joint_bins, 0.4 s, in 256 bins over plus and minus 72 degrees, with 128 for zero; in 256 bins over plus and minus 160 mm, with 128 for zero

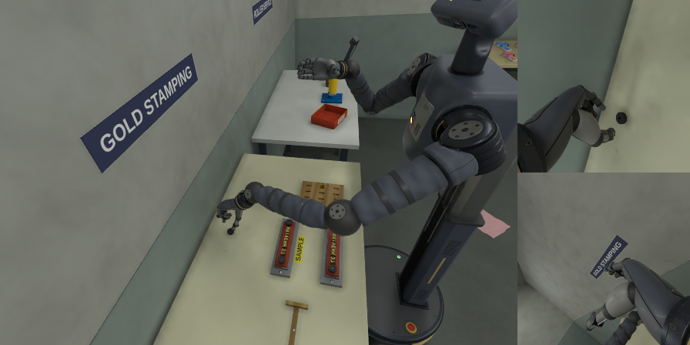R joints 24 39 -9 140 58 -33 95, 433 -82 1397, 5 98 17, 98 -9 20, 96, tips 15 -12 123, 21 106 124, 4 106 125, -13 107 122, -28 104 102. L joints 57 23 -68 54 34 -41 4, 731 212 910, 21 35 -91, -86 52 0, 25, tips 15 -19 124, 15 -75 125, 7 -44 75, -10 -40 66, -21 -39 60. Torso joints 831. Base. Camera 396 820 1726, 23 -73 -65, -97 -23 -9

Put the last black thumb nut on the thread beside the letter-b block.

128 128 128 128 128 128 128 255 128 128 128 128 128 128 128 128 128 128 128 128 128 128 128 126 124 126 118 127 136 128 67 128 128 128 128 128 128 128 128 128 128 128 128 128 128 128 128 128 128 128
